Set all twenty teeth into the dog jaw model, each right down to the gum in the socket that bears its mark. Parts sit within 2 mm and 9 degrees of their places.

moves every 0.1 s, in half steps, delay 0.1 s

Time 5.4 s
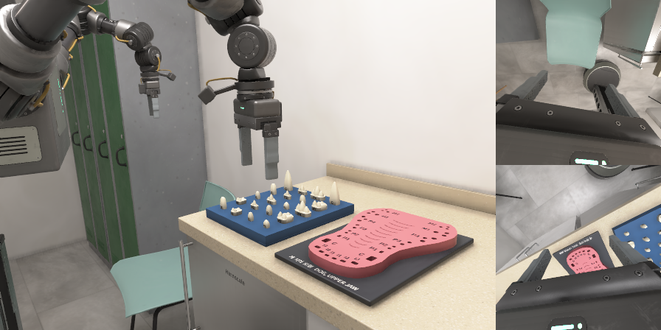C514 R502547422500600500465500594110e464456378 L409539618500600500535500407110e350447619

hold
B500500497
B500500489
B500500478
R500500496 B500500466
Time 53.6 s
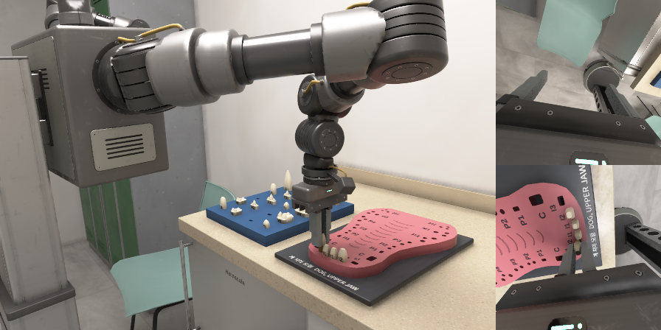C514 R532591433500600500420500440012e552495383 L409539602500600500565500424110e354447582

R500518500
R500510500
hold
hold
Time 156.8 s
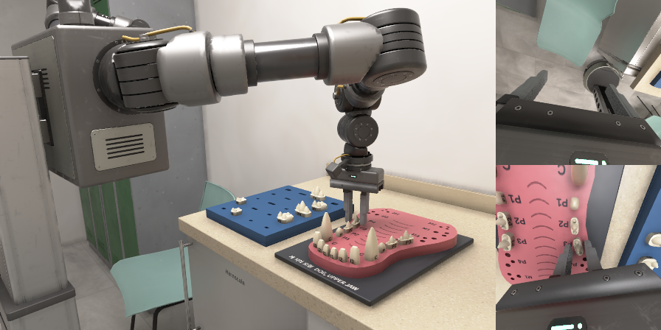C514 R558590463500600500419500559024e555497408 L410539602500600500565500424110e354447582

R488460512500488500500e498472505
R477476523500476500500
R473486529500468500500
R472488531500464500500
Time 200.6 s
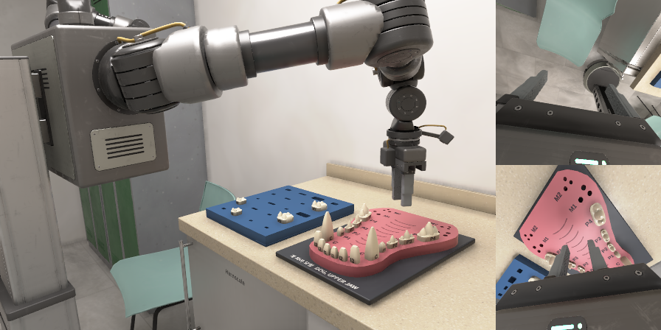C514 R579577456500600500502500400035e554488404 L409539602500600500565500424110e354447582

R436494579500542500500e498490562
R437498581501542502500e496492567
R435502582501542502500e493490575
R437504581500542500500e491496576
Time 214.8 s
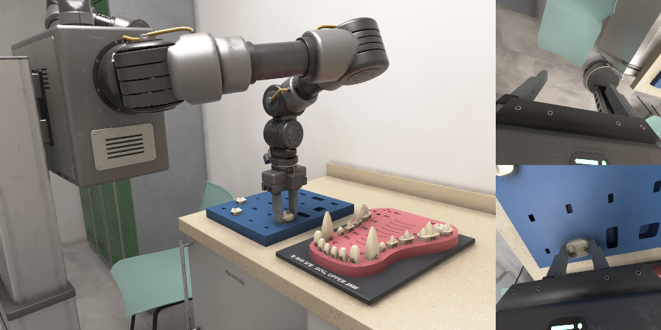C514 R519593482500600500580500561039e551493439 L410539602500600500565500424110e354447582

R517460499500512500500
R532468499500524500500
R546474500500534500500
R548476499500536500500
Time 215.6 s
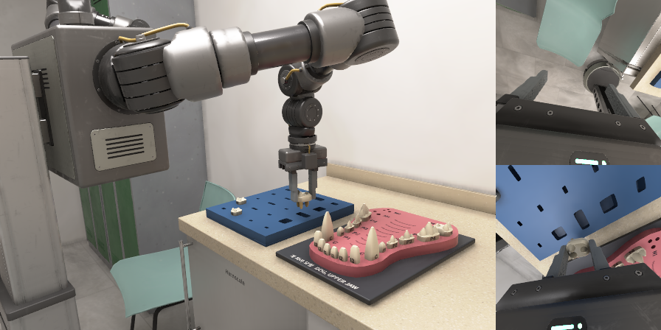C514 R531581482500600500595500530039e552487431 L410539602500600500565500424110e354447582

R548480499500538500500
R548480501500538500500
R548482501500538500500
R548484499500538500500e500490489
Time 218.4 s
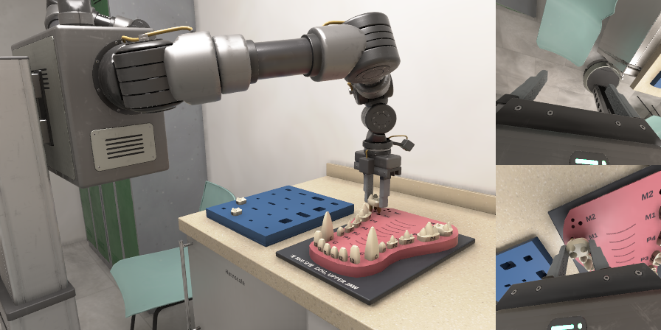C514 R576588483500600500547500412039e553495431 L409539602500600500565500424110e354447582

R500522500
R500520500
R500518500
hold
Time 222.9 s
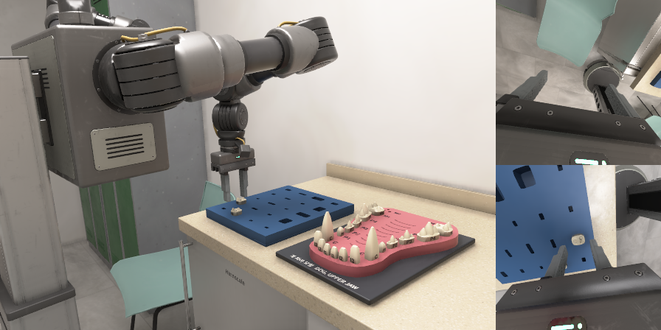C514 R487584498500600500420500440043e534490469 L409539602500600500565500424110e354447582

R500510500
R501530502500498500500
R500544504
R499548503
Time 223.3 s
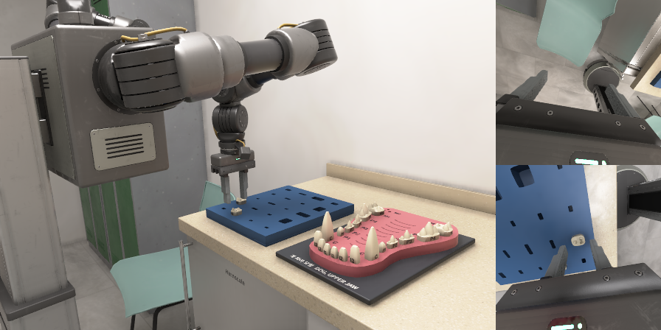C514 R487587498501600500420500440043e534492470 L409539602500600500565500424110e354447582

R500540500
R500528500
R500514500
hold
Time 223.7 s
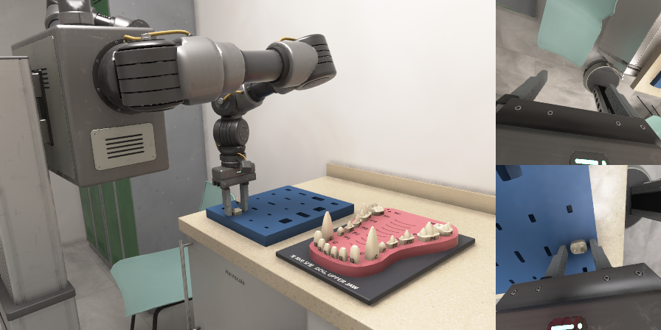C514 R487595499500600500420500439043e533500471 L409539602500600500565500424110e354447582

hold
R500500500500500500460
R500500500500500500460
R500500500500500500460
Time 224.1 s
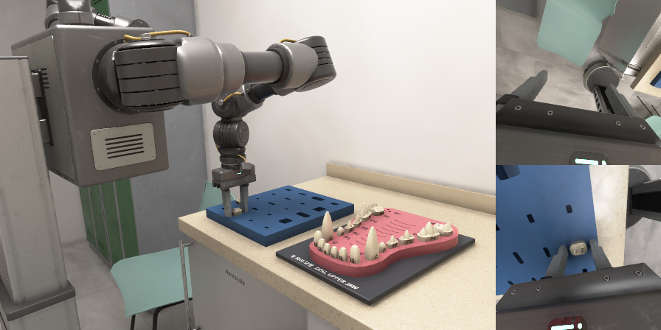C514 R487596499500600500420500439037e533500471 L409539602500600500565500424110e354447582

R502500499500500500470
hold
hold
R500500500
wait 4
R500490500
R500478500
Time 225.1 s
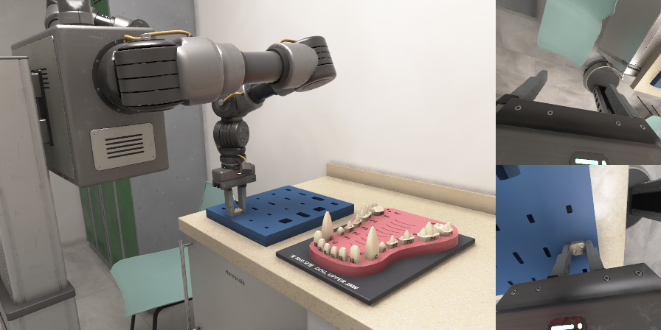C514 R487596499500600500420500439028e534500471 L409539602500600500565500424110e354447582

R500464500
R504456498500498500500
R524458490500488500500
R551466481500476500500
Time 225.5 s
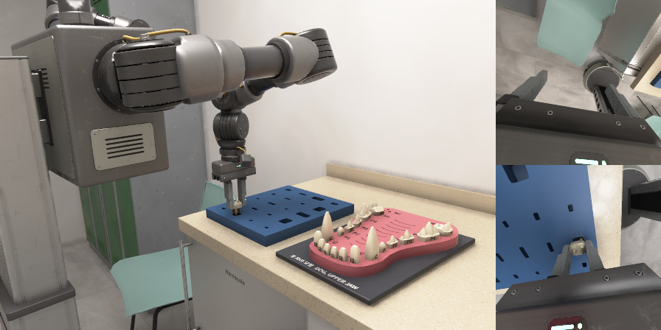C514 R488588498500600500421500438028e535493468 L409539602500600500565500424110e354447582

R573472471500466500500e543464432
R588474467500462500500
R592474466500460500500
R592476466500460500500
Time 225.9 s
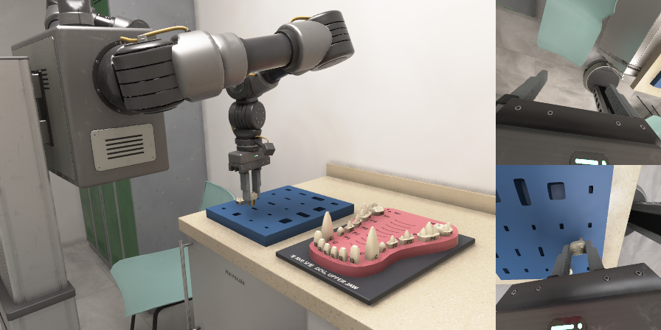C514 R503582493500600500438500422028e544487453 L410539602500600500565500424110e354447582

R592478466500460500500
R592480466500460500500
R594480465499460498500e522478423
R594482465499460498500e516478430
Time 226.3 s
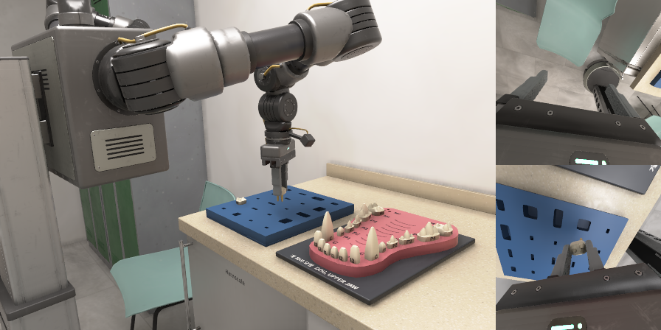C514 R519578487500600500459500409028e549485440 L409539602500600500565500424110e354447582

R592482466500460500500e512480432
R592484466500460500500
R594484465499460498500
R594486467499460498500
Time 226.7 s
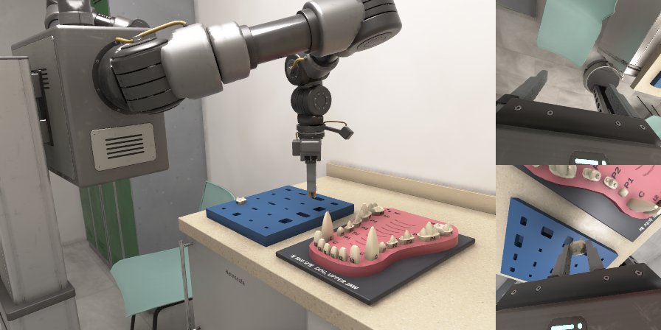C514 R538575480499600500485500401028e552481426 L409539602500600500565500424110e354447582

R594488467500460500500
R594490465500460500500
R594492465501460497500
R594494465501460497500
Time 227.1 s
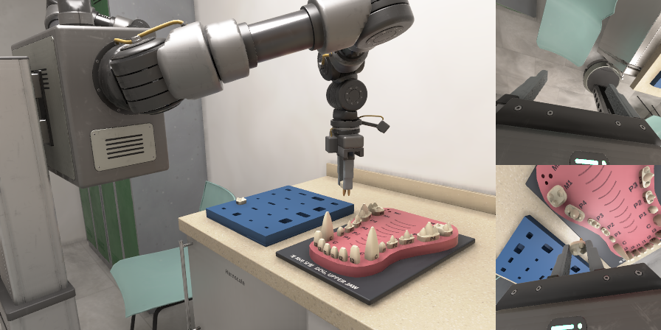C514 R559572473499600500516500401028e553480416 L409539602500600500565500424110e354447582

R594496465500458500500e498490490
R596498464500458500500
R596502466499460498500e502508504
R594508467499460498500e504522509
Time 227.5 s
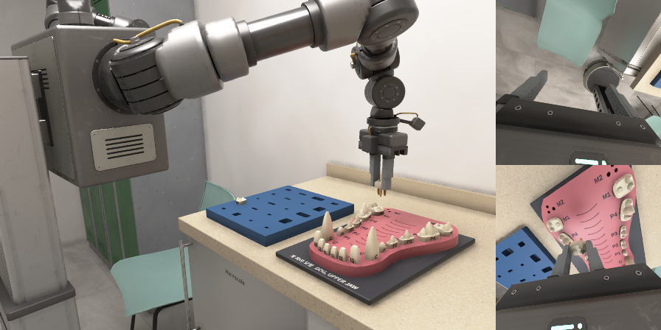C514 R576572466499600500540501408028e553479414 L409539602500600500565500424110e354447582

R594514467499460498500e506532519
R590522466499460498500e505536528
R583532469499460498500e504542535
R572542474500460500500e503554544
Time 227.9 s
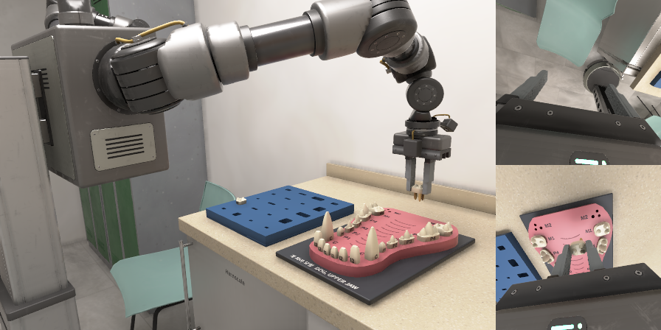C514 R595574460500600500563500423028e554484418 L409539602500600500565500424110e354447582

R551548483500462500500e504556540
R531548491499466498500e504552529
R516538496499480498500e503538516
R506526498e500528511
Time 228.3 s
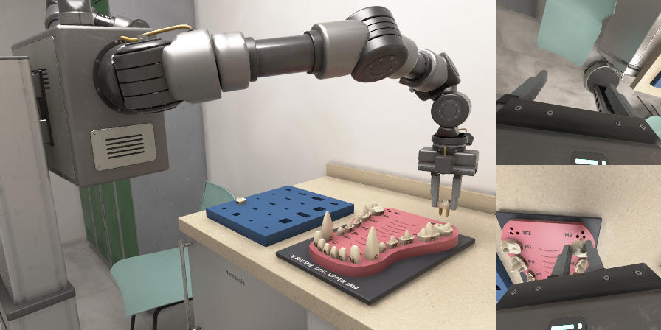C514 R607584456500600500582500443028e554497427 L410539602500600500565500424110e354447582

hold
R500504500
hold
hold
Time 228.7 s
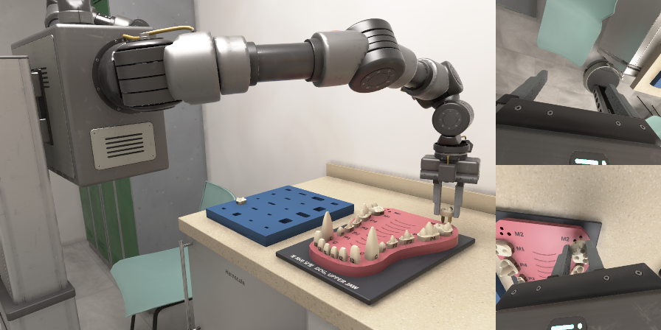C514 R607586455500600500583500444028e554499428 L409539602500600500565500424110e354446583

hold
R497502499
R497506499
R499512498
R500520500
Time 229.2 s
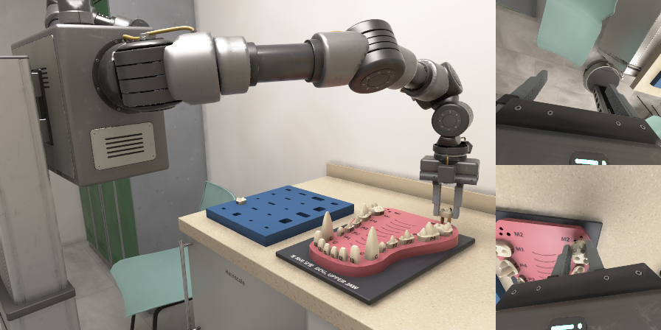C514 R607587455500600500583500444028e554499427 L409539602500600500565500424110e354446583

R500524500
R500524500
R500522500
R500518500
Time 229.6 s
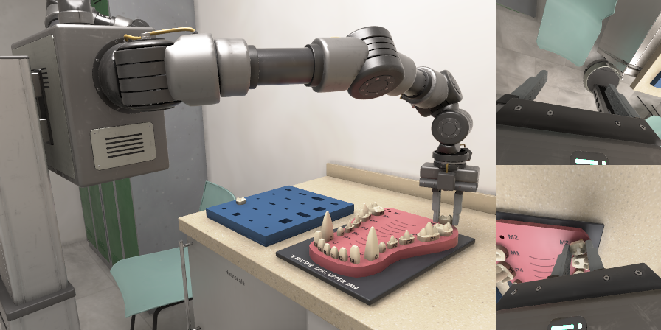C514 R607592455500600500583500444028e554503428 L409539602500600500565500424110e354446583

hold
hold
hold
R500502500500498500510
hold
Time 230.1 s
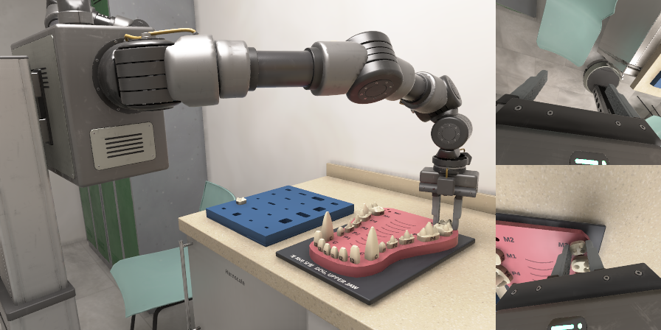C514 R607594455500600500583500444028e554504429 L409539602500600500565500424110e354446583

hold
hold
hold
hold
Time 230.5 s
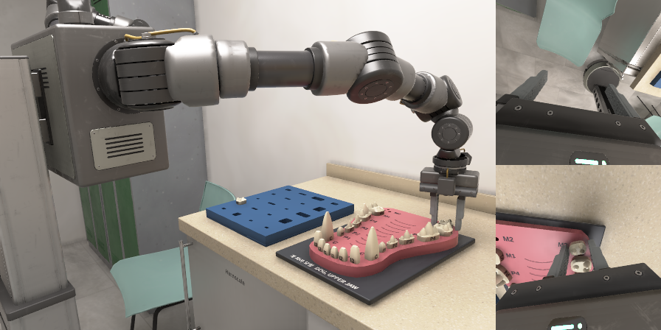C514 R607594455500600500583500444037e554504429 L409539602500600500565500424110e354446583

R498490501
R498478501
R500458500
R494448502
R473450514500490500500
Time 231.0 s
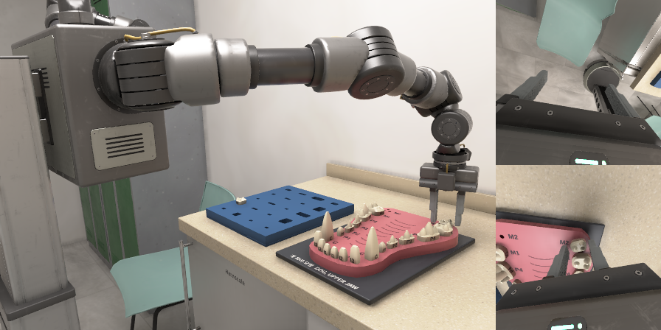C514 R607588455500600500583500445038e554498427 L410539602500600500565500424110e354446583

R447462529500480500500
R423472543500474500500
R407478552501472502500
R400484555501472502500
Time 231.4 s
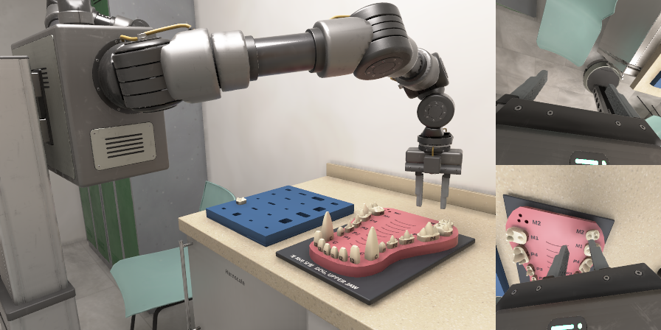C514 R598582461501600500589499454038e554492421 L409539602500600500565500424110e354446583

R397488559500474500505
R397490559500474500500
R397490559501474502500e495484524
R397492559501472502500e494484531
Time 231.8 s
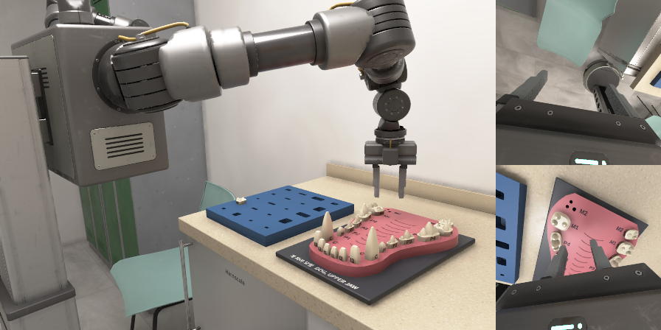C514 R577579472501600500596499472043e554488419 L409539602500600500565500424110e354446583

R394494558499472503500e492488543
R397496559501474502500e491492550
R397496559500474500500
R399498558500472500500
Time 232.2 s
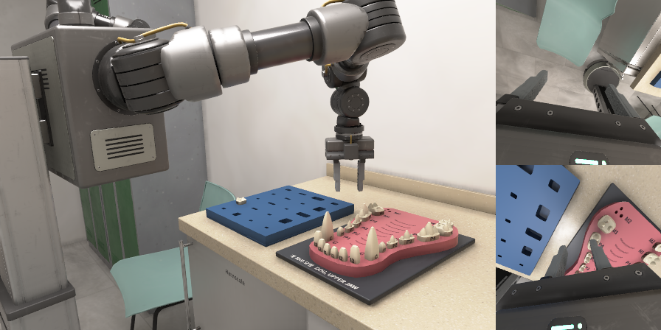C514 R556577484500600500600500490043e553486427 L409539602500600500565500424110e354447582

R396498557499472503500
R397500559501472502500
R397500559500474500500
R396502557500474500500
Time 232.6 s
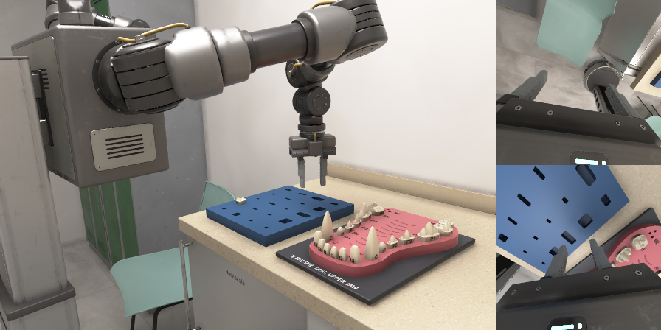C514 R536577495500600500600500510043e549485440 L409539602500600500565500424110e354447582

R396504557500474500500
R397506559501472502500e455498584
R399506558501472502500
R405508553500474500500
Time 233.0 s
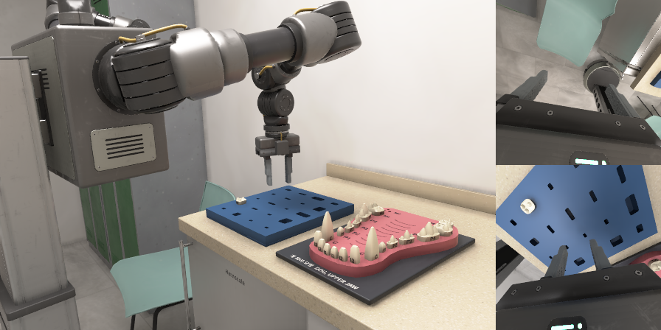C514 R514578507500600500596500528043e541485457 L409539602500600500565500424110e354447582

R410512549500474500500
R423516543500472500500
R437520535501472502500
R456524525501472502500
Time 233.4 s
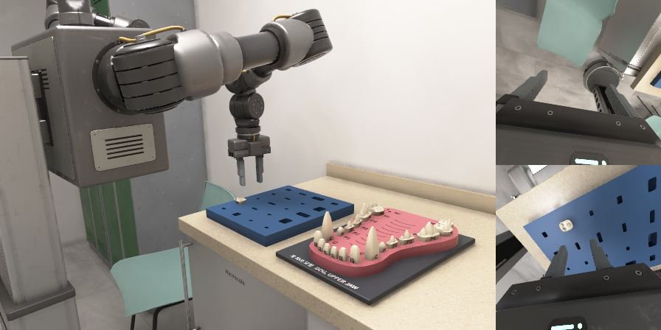C514 R496580517501600500589500546043e530487473 L409539602500600500565500424110e354447582

R476522515500476500500
R490514507500484500500
hold
hold
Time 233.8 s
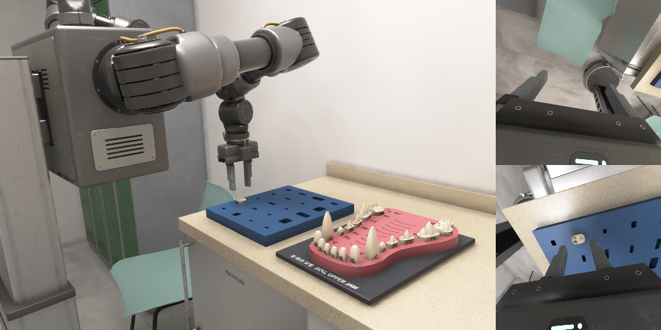C514 R490584520500600500580500560043e525489478 L409539602500600500565500424110e354447582

hold
R501520497
R501542497
R501552497500498500500
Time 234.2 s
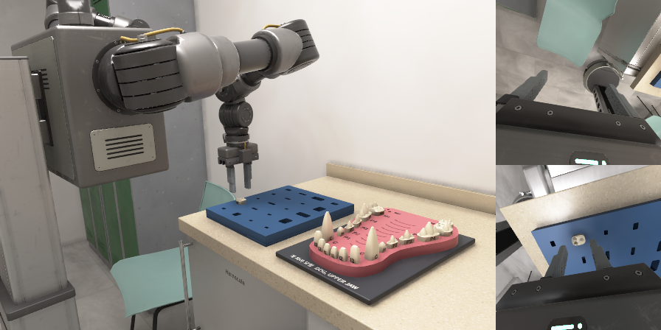C514 R490587520500600500580500560043e525490478 L409539602500600500565500424110e354447582

R502546499
R499532498
R500518500
R500508500
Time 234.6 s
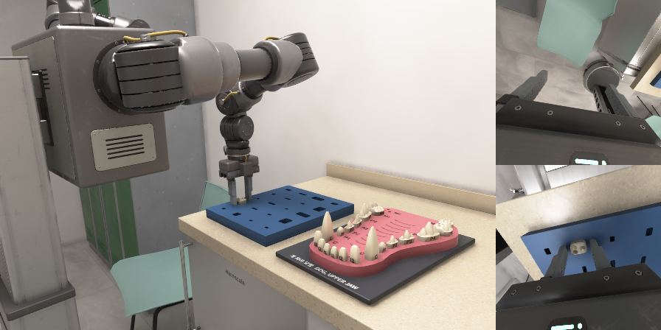C514 R490595520500600500579500561043e525497479 L409539602500600500565500424110e354447582

hold
hold
R500500500500500500460
R500500500500500500460
R500500500500500500460
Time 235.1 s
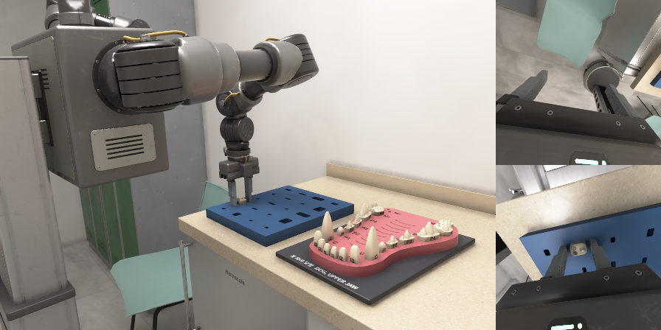C514 R490596520500600500579500561032e525498479 L409539602500600500565500424110e354447582

R499500498500500500467
hold
hold
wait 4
R500490500
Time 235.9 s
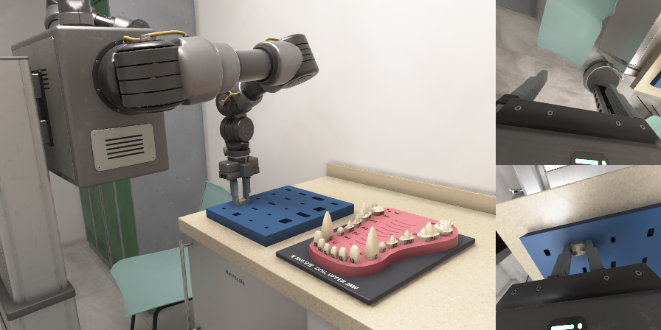C514 R490596520500600500579500561028e525498479 L409539602500600500565500424110e354447582

R500480500
R500464500
R504454498500502500500
R522454491500514500500
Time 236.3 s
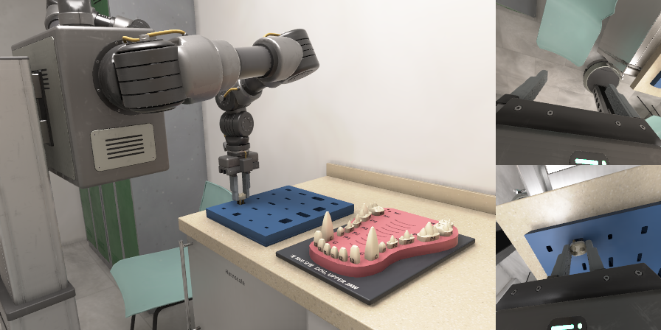C514 R490591520500600500579500561028e525495479 L409539602500600500565500424110e354447582

R542458482500524500500
R560466477500534500500
R570474475500538500500
R571480472500540500500
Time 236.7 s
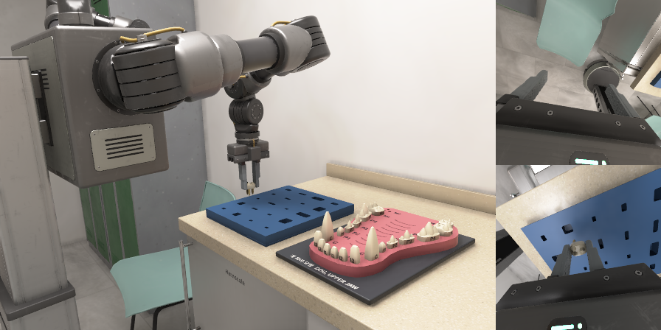C514 R499583517500600500589500545028e530489473 L409539602500600500565500424110e354447582

R569480473500540500500
R570482475500542500500e532486452
R572484474500542500500e527474452
R572486474500540500500e521468457
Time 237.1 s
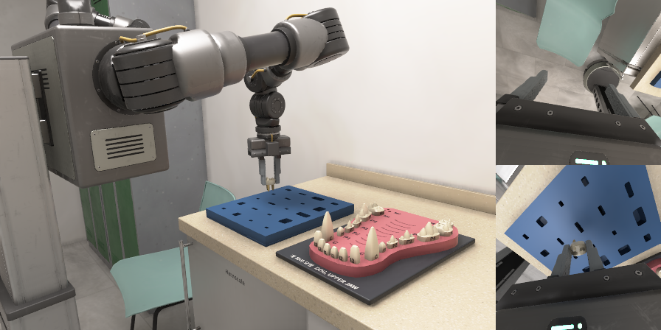C514 R515579511500600500599500515028e539486460 L409539602500600500565500424110e354447582

R573486471500540500500e519474457
R573486471500540500500e522486454
R573488471499540498500e523498456
R572490474499540498500e520500459
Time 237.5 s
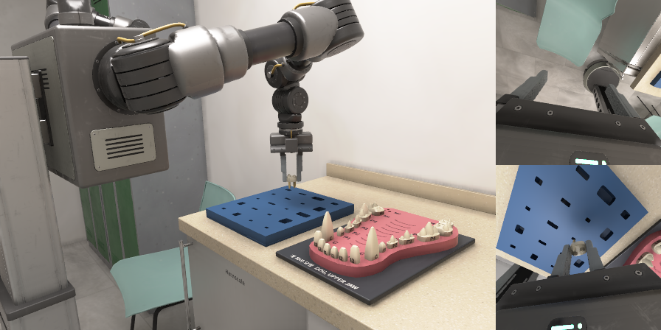C514 R530576506500600500599500487028e544482451 L409539602500600500565500424110e354447582

R572492474500542500500
R571492472500540500500
R573492473500540500500
R573496473500540500500
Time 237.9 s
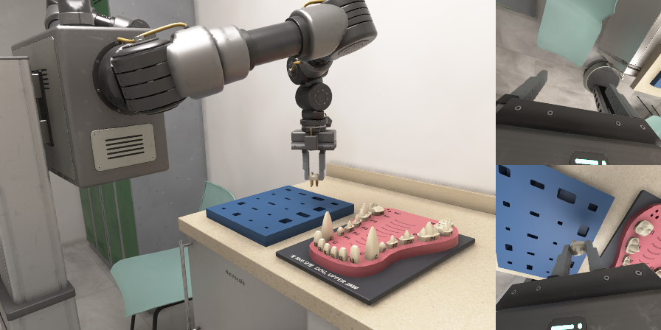C514 R542575501500600500593500463028e547483445 L409539602500600500565500424110e354447582

R571498472500542500500
R573500471499542498500
R572500474499540498500
R573502473500540500500
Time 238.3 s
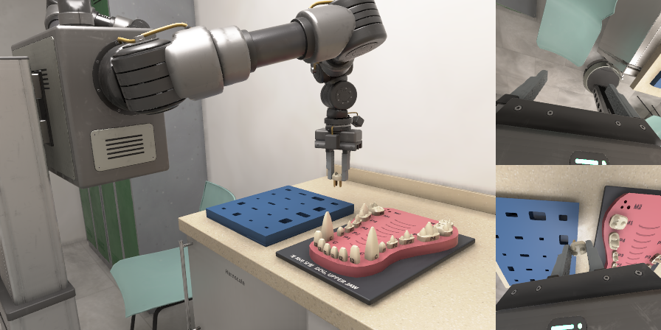C514 R557574496500600500578500437028e549484439 L409539602500600500565500424110e354447582

R572506474500540500500
R571510472500540500500
R571516472499540498500
R568522476501540497500
